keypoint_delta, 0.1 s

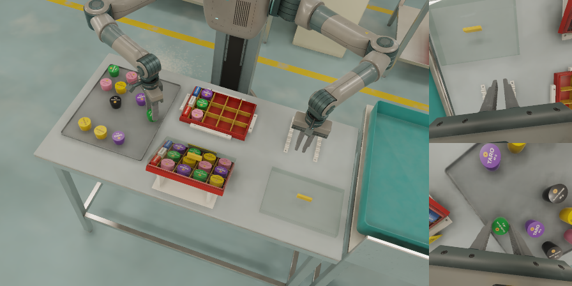R -154 1235 1012, 0 100 0, -49 0 87, 47. L 429 1175 830, 0 100 0, -95 0 31, 17. Base. Camera 1277, 7 81 58, 100 -8 0

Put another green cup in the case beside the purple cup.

R499497500498500504502500497 L500500500 B500500500
